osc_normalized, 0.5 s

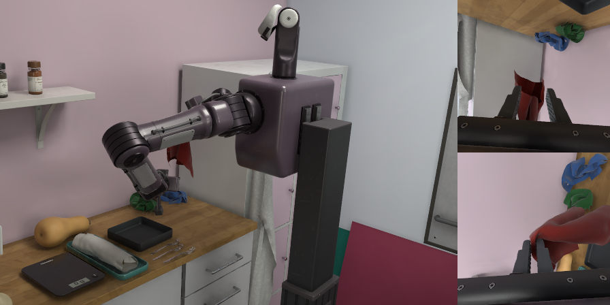R 512 -42 1296, 85 6 -53, -51 -14 -85, 9. L 427 105 1122, 54 -80 -27, 83 56 0, 39. Base. Camera -760 1256 1708, 60 -75 -27, -77 -64 6

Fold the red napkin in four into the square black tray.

[0.000, 0.000, 0.000, 0.000, 0.000, 0.000, 0.89, 0.028, -0.185, -0.076, -0.196, -0.113, -0.055, 0.28, 0.000, 0.000, 0.000]
